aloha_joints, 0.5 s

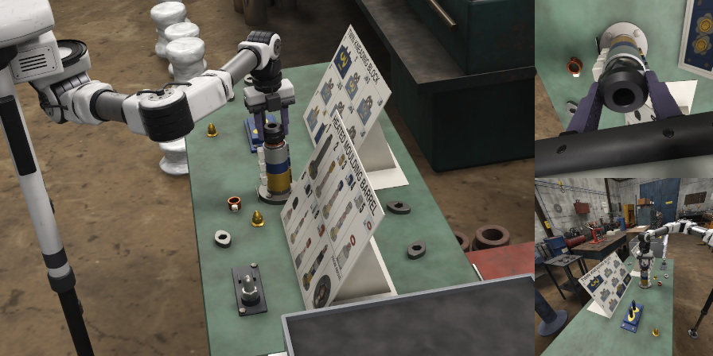R joints 70 99 -89 114 -81 88 -42, 680 -100 178, 0 0 -100, 100 -8 0, 50. Torso joints 673. Base. Camera 128 -1751 1166, 25 80 -54, 93 -36 -10
[1.223, 1.726, -1.545, 1.984, -1.421, 1.533, -0.729, 0.45, 0.673, 0.000, 0.000, 0.000]

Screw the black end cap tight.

[1.226, 1.773, -1.579, 1.984, -1.390, 1.476, 0.345, 0.36, 0.674, 0.000, 0.000, 0.000]
